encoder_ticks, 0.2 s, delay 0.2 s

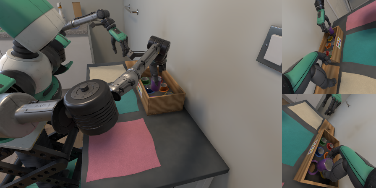R joints 117 15 -88 76 111 -61 -33, 569 108 937, 15 0 -99, 0 100 0, 39, tips 15 19 124, 24 72 125, 6 73 125, -10 43 56, -22 42 51. L joints 100 113 -61 126 116 -71 -26, 393 381 965, 7 8 -99, -77 63 0, 54, tips 15 -12 124, 24 -81 125, 6 -81 125, -10 -41 66, -21 -40 59. Torso joints 129. Base. Camera 461 -553 1312, 5 82 -56, 100 -5 2
3384,2222,1046,2918,3308,1357,1667,39,15,19,124,24,72,125,6,73,125,-10,43,56,-22,42,51,3189,3334,1358,3479,3369,1236,1755,54,15,-12,124,24,-81,125,6,-81,125,-10,-41,66,-21,-40,59,129,0,0,2048

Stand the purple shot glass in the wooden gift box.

3348,2229,1017,2938,3291,1402,1656,24,16,36,121,23,64,123,6,64,122,-11,42,56,-21,42,51,3187,3335,1354,3480,3368,1239,1754,55,15,-11,124,24,-81,125,6,-81,125,-10,-41,66,-22,-40,58,130,0,0,2048
